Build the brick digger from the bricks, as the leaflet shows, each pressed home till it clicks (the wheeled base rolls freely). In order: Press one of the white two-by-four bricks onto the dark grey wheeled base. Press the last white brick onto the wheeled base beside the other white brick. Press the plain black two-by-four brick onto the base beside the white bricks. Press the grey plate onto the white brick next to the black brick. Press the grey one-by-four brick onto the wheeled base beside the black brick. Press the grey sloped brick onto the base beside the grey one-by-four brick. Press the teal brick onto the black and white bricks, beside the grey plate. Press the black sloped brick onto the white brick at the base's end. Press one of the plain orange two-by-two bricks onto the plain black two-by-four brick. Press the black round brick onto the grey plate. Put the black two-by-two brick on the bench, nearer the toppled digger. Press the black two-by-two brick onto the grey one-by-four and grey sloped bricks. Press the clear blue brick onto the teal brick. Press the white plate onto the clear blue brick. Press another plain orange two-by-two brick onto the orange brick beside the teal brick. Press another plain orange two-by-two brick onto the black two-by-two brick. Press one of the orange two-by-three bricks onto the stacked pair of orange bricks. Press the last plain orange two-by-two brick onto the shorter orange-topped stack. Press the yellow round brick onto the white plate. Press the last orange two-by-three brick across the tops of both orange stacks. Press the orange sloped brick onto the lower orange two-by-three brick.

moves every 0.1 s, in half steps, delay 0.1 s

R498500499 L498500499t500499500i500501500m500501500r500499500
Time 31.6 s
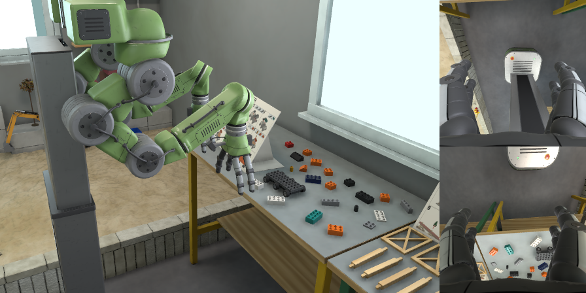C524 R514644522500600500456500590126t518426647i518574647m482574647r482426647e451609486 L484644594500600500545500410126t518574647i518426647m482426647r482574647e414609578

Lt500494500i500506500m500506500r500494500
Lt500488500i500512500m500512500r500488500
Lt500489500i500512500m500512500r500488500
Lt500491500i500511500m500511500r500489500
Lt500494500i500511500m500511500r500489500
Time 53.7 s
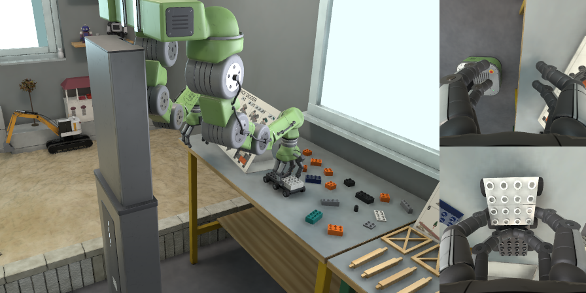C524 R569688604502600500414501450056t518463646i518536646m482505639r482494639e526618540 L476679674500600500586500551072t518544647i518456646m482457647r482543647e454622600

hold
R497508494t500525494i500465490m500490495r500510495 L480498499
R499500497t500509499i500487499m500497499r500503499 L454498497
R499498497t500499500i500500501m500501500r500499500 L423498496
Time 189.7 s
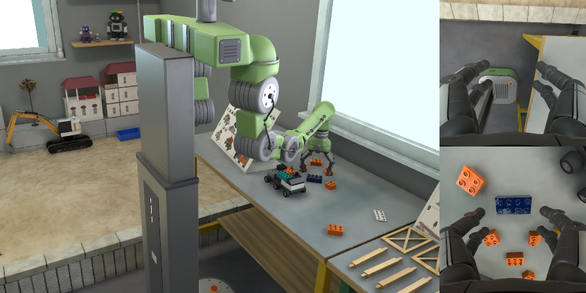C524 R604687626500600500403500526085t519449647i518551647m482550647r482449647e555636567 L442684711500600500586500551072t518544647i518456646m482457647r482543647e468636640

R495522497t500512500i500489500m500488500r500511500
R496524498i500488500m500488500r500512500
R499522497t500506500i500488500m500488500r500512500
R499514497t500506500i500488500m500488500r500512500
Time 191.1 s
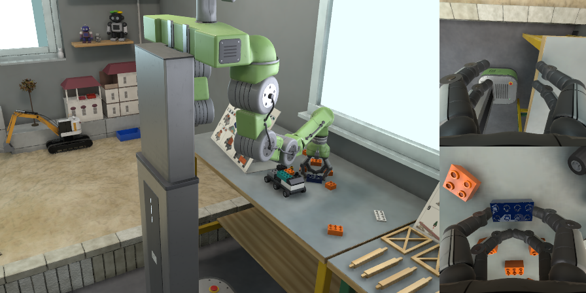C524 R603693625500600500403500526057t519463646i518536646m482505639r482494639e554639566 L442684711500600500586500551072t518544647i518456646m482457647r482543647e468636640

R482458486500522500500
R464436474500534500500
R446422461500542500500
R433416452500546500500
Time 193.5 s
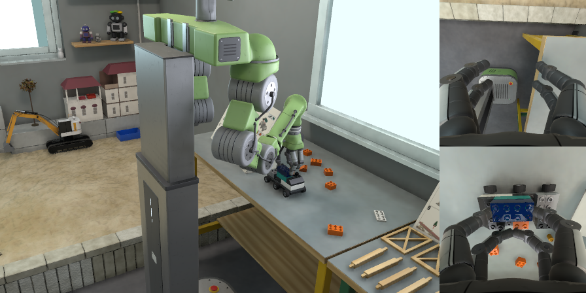C524 R571675604500600500453500588056t519464646i518536646m482505639r482494640e532635541 L442684711500600500586500551072t518544647i518456646m482457647r482543647e468635640

R497536489
R496532491 L503498499
hold
hold
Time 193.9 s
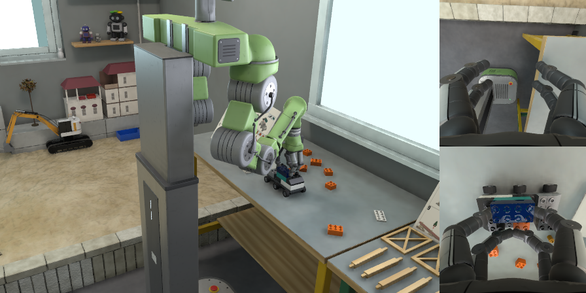C524 R571676604500600501453500588056t518464646i518537646m482505639r482494640e531635541 L442684711500600500586500551072t518544647i518456646m482457647r482543647e468636640

hold
hold
R498514495t500516497i500475495m500493497r500507497
R499502497t500499500i500499500m500499500r500501500
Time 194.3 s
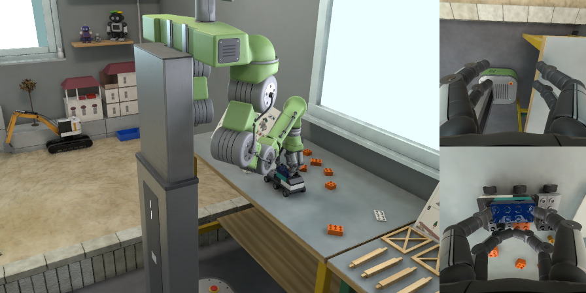C524 R571676604500600500453500588056t518465646i518537646m482505639r482494640e532635541 L442684711500600500586500551072t518544647i518456646m482457647r482543647e468636640

R499500497i500500501m500501500r500499500
R499500497t500499500i500501500m500501500r500499500
Rt500499500i500501500m500502500r500498500
R499496497t500498500i500502500m500502500r500498500
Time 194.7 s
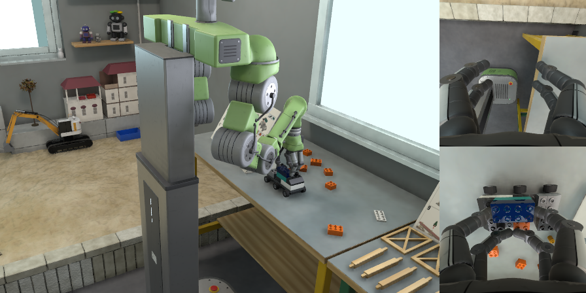C524 R571676604500600500453500588061t518462646i518540646m482507640r482492640e532635541 L443684711500600500586500551072t518544647i518456646m482457647r482543647e468636640

R499482497t500492500i500508500m500517503r500484503
R499470497t500489500i500511500m500529505r500471505
R499466497t500492500i500508500m500531505r500470505
R499470497t500498501i500502500m500522503r500478503
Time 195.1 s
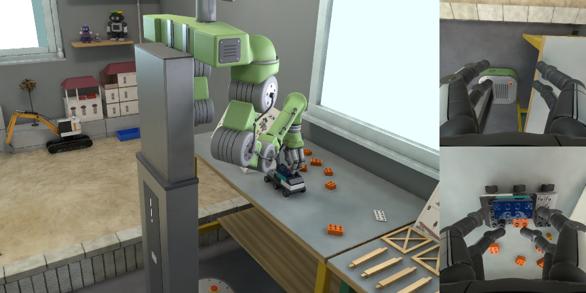C524 R571672604500600500453500588078t518453646i518548646m482526644r482473645e532633541 L442684711500600500586500551072t518544647i518456646m482457647r482543647e468636640

R501482498t500502500i500498500m500512501
Rt500504501i500496501m500506501r500495501
Ri500496500
hold
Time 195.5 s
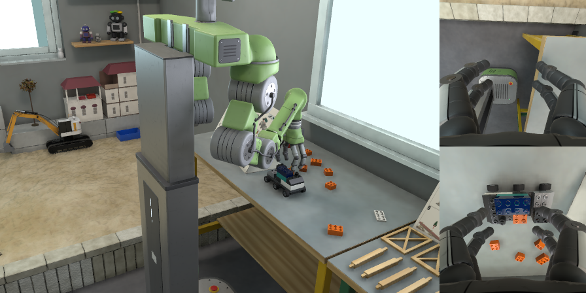C524 R571669604500600500453500588076t518454646i518547647m482543646r482457647e532631542 L442684711500600500586500551072t518544647i518456646m482457647r482543647e468636640

R499498497t500501500r500499500
Rt500496501i500503501m500505501r500495501
Rt500488502i500514502m500514502r500485502
Rt500478501i500523501m500524501r500476501
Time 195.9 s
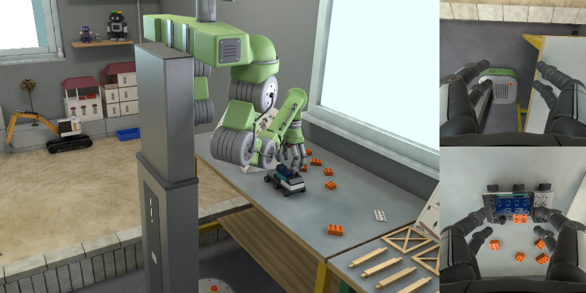C524 R571669604500600500453500588077t518453647i518547647m482546647r482454648e532630542 L442684711500600500586500551072t518544647i518456646m482457647r482543647e468636640

Rt500475499i500524500m500525499r500475499
Rt500484498i500517498
Rt500492498m500508498r500492498
Rt500497499
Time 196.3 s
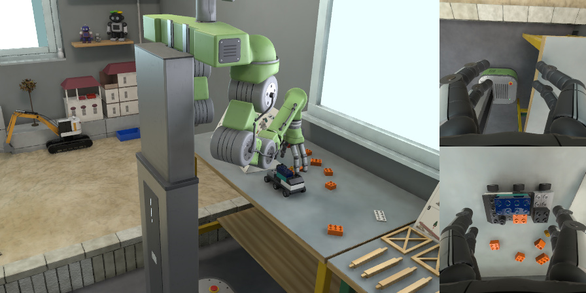C524 R571669604500600500453500588126t518428647i518573647m482573647r482427647e532630542 L442684711500600500586500551072t518544647i518456646m482457647r482543647e468636640

hold
R502500496500498500500t500505500i500498500m500498500r500502500
R518494496500490500500t500513500i500492500m500492500r500508500
R539490495500480500500t500512500i500488500m500488500r500511500
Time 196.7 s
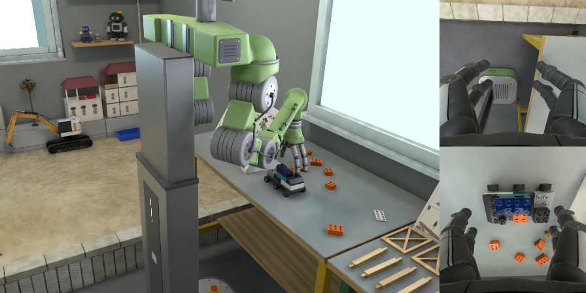C524 R571669604500600500452500588126t518429647i518572647m482572647r482428647e532630542 L442684711500600500586500551072t518544647i518456646m482457647r482543647e468636640

R565496484501472498500t500510500i500489500m500489500r500511500
R588508469503466499500t500506500i500489500m500489500r500510500
R602516456500466500500t500505500i500489500m500489500r500510500
R608520448500468500500t500504500i500489500m500489500r500510500
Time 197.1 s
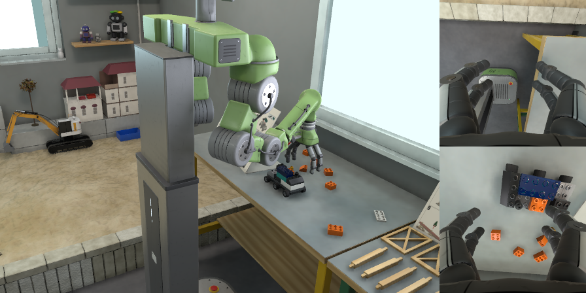C524 R586669600500600500435500576100t518442647i518558647m482558647r482441647e536629544 L442684711500600500586500551072t518544647i518456646m482457647r482543647e468636640

R609522442501470498500t500505500i500489500m500489500r500510500
R606524440501472498500t500507500i500489497m500489497r500511499
R603524436499474497500t500508500i500489493m500489493r500511495
R600526433500474496500t500508500i500488487m500488487r500511490
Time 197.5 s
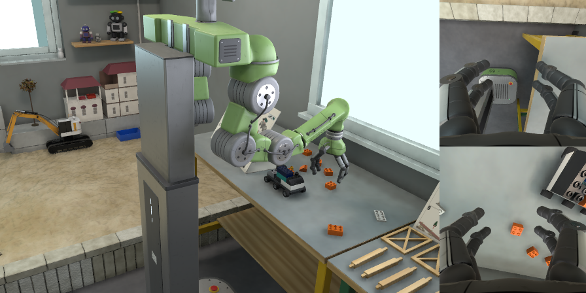C524 R608674588499600500420499560079t518449647i518544646m482544646r482454647e545628546 L443684711500600500586500551072t518544647i518456646m482457647r482543647e468636640

R599526430500474496500t500508497i500488487m500489487r500512485
R599528427501472498500t500508493i500496493m500497493r500510488
R595528425501472498500t500509490i500497495m500497495r500503493
R590530423499470497500t500511487m500498498r500502498
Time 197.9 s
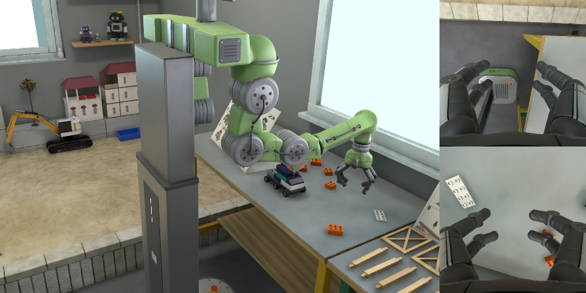C524 R629680574499600500410498543056t518460642i518532633m482532633r482469632e557628545 L442684711500600500586500551072t518544647i518456646m482457647r482543647e468636640

R581530422500470496500t500512495i500494497m500493497r500505498
R569528428500470496500t500498501i500499499m500499499r500501499
R546526443499476497500t500498499r500499500
R524520458499482497500t500499496i500502501r500498501
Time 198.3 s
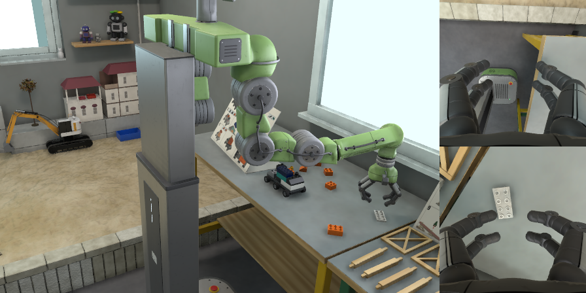C524 R645686559499600500403499523045t518467636i518529630m482528630r482472630e569626542 L443684711500600500586500551072t518544647i518456646m482457647r482543647e468636640

R507512477499490497500t500504495i500499500m500499500r500501500
Rt500507499i500490497m500489497r500511497
Rt500499500i500501500m500500501r500500501
Rt500500499i500503501m500503501r500497501
